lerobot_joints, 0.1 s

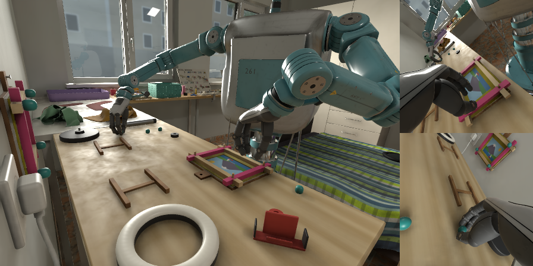R joints 18 75 -32 94 84 -34 -18, 464 -446 15, 0 0 -100, 92 38 0, 12, tips 15 32 125, 24 60 125, 6 59 125. L joints 53 29 -43 89 84 -90 -63, 462 121 80, -2 -1 -100, 27 96 -2, 22, tips 15 -28 124, 24 -66 125, 6 -66 125. Torso joints 280. Base. Camera 927 299 275, -77 -56 -30, -60 80 4
{"right_j1.pos": 18.5, "right_j2.pos": 74.8, "right_j3.pos": -31.6, "right_j4.pos": 93.5, "right_j5.pos": 84.1, "right_j6.pos": -34.5, "right_j7.pos": -17.8, "right_grip.pos": 12, "right_thumb_x.pos": 15.0, "right_thumb_y.pos": 32.4, "right_thumb_z.pos": 124.5, "right_index_x.pos": 24.1, "right_index_y.pos": 59.5, "right_index_z.pos": 125.3, "right_middle_x.pos": 6.3, "right_middle_y.pos": 58.8, "right_middle_z.pos": 125.3, "left_j1.pos": 52.8, "left_j2.pos": 29.2, "left_j3.pos": -43.2, "left_j4.pos": 89.2, "left_j5.pos": 84.5, "left_j6.pos": -89.5, "left_j7.pos": -63.1, "left_grip.pos": 23, "left_thumb_x.pos": 15.0, "left_thumb_y.pos": -28.3, "left_thumb_z.pos": 123.9, "left_index_x.pos": 23.8, "left_index_y.pos": -65.7, "left_index_z.pos": 125.2, "left_middle_x.pos": 5.9, "left_middle_y.pos": -65.8, "left_middle_z.pos": 125.4, "t1.pos": 280.3, "forward.pos": 0.0, "left.pos": 0.0, "turn_left.pos": 0.0}

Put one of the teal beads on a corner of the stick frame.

{"right_j1.pos": 18.5, "right_j2.pos": 74.8, "right_j3.pos": -31.6, "right_j4.pos": 93.6, "right_j5.pos": 84.0, "right_j6.pos": -34.5, "right_j7.pos": -17.8, "right_grip.pos": 0, "right_thumb_x.pos": 16.0, "right_thumb_y.pos": 42.4, "right_thumb_z.pos": 121.5, "right_index_x.pos": 23.1, "right_index_y.pos": 56.5, "right_index_z.pos": 124.3, "right_middle_x.pos": 6.3, "right_middle_y.pos": 55.8, "right_middle_z.pos": 123.3, "left_j1.pos": 53.5, "left_j2.pos": 29.2, "left_j3.pos": -42.8, "left_j4.pos": 89.7, "left_j5.pos": 85.0, "left_j6.pos": -90.4, "left_j7.pos": -62.2, "left_grip.pos": 24, "left_thumb_x.pos": 15.1, "left_thumb_y.pos": -27.2, "left_thumb_z.pos": 124.0, "left_index_x.pos": 23.8, "left_index_y.pos": -65.8, "left_index_z.pos": 125.2, "left_middle_x.pos": 5.9, "left_middle_y.pos": -65.3, "left_middle_z.pos": 125.3, "t1.pos": 280.3, "forward.pos": 0.0, "left.pos": 0.0, "turn_left.pos": 0.0}
